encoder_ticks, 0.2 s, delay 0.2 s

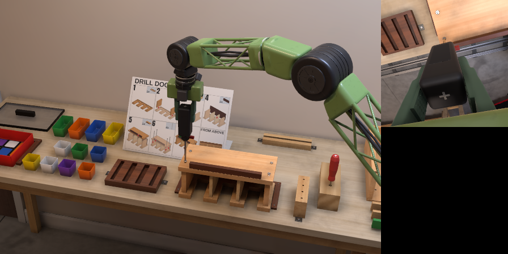R joints -16 45 60 0 75 66, 999 269 311, -1 1 -100, -76 -65 0, 41. Torso joints 614. Base. Camera -249 1138 1224, 69 -49 -53, -58 -82 1
1867,2562,2729,2054,2905,2794,41,614,0,0,2048

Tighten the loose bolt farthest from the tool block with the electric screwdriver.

1867,2564,2734,2052,2897,2794,32,614,0,0,2048
